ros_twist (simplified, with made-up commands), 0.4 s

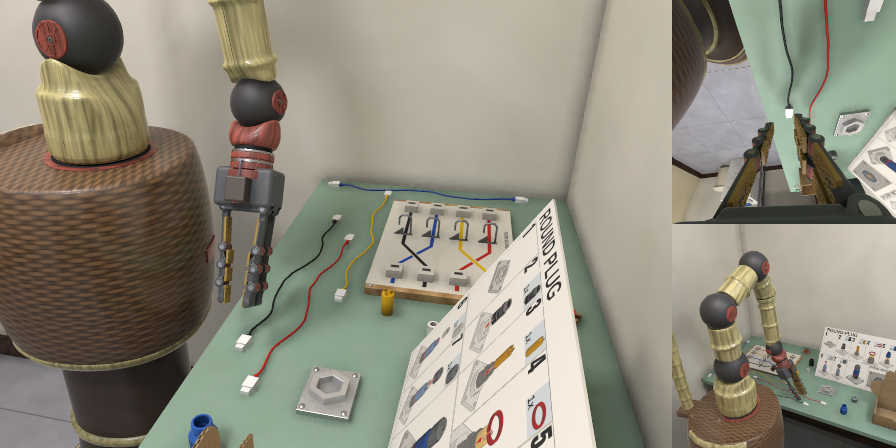R 295 -202 76, -8 -46 -88, 96 -26 5, 32. Camera 468 -887 531, -4 89 -45, 100 4 0

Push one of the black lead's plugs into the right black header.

twist: {linear: {x: 0.013, y: -0.023, z: -0.051}, angular: {x: -0.10, y: 0.03, z: -0.02}}
gripper: {position: 0.032}
